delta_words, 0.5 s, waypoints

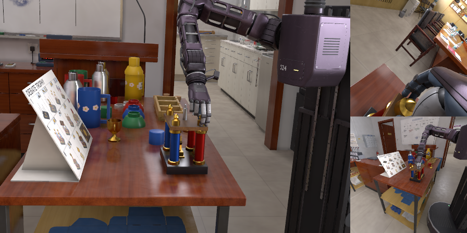R 99 317 1271, 0 100 1, 20 0 -98, 28, tips 13 19 104, 21 60 105, 5 60 105, -9 35 50, -18 33 46. Base. Camera 1245, 1 23 97, 100 -5 0

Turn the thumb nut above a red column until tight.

R left 1 up 1 ccw 19 open 1t499500500i499501501m500501500r500499505l501500501 B500500500
